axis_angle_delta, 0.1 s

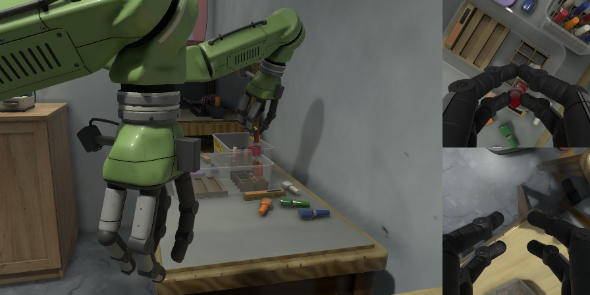R 389 -58 134, -1 0 -100, 17 99 0, 24, tips 18 -20 147, 18 20 147, -18 20 146, -18 -20 146. L 415 510 180, -30 20 -93, 54 84 1, 0, tips 18 8 146, 18 -5 146, -18 -13 147, -18 11 147. Base. Camera 533 -370 337, -21 95 -23, 97 22 1

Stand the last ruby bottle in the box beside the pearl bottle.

right position: 0.0 0.0 0.0; gripper: 2.4; thumb: 0.0 0.0 0.0; index: 0.0 0.0 0.0; middle: 0.0 0.0 0.0; ring: 0.0 0.0 0.0
left position: -2.2 2.8 -0.8; rotation: 0.12 0.13 -0.98 17.5; thumb: 0.0 -0.3 -0.1; index: 0.0 0.4 -0.1; middle: 0.0 0.5 -0.2; ring: 0.0 -0.5 -0.2
base: 0.0 0.0 0.0
